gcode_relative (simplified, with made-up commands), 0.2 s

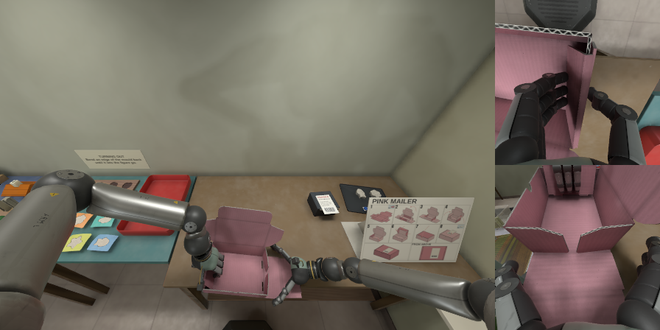R 354 -97 33, 7 92 -38, 100 -7 2, 126, tips 0 -98 129, 23 99 131, 0 99 131, -23 99 131. L 355 146 74, -1 -1 -100, 3 100 -1, 25, tips 0 21 143, 23 -22 146, 0 -22 146, -23 -22 146. Base. Head 0 41. Camera 139 -1 803, 75 0 -66, 0 -100 0

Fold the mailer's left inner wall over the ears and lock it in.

T1 M100 (ring) 0.0 1.0 -0.3
T2 G91 G1 X-0.1 Y-1.4 Z-18.4 A-0.2 B0.3 C0.0 S2.0
T2 M100 (thumb) 0.0 -5.2 -3.0
T2 M100 (index) 0.0 4.6 -2.3
T2 M100 (middle) 0.0 4.8 -2.2
T2 M100 (ring) 0.0 5.1 -2.4
